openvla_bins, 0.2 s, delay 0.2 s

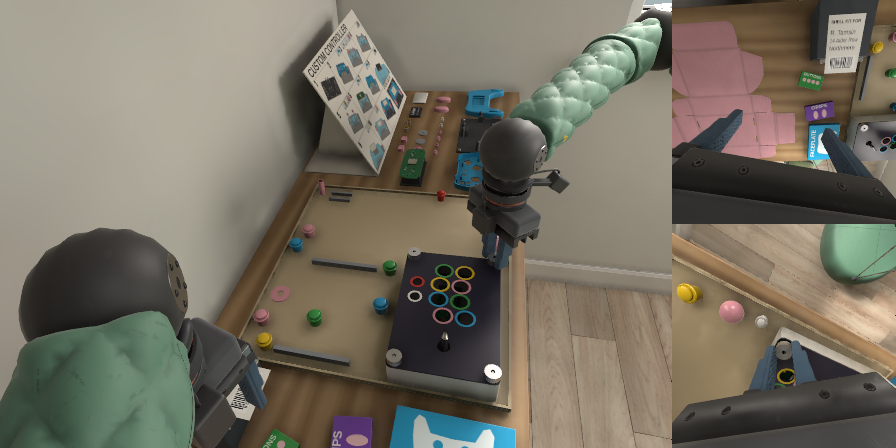R 269 53 773, 11 75 65, 42 56 -72, 22. L -111 203 408, 12 75 65, 52 -60 60, 110. Base. Camera 1447, -11 -75 -65

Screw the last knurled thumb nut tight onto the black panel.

128 129 129 128 128 128 0 128 128 128 128 128 128 255 128 128 128
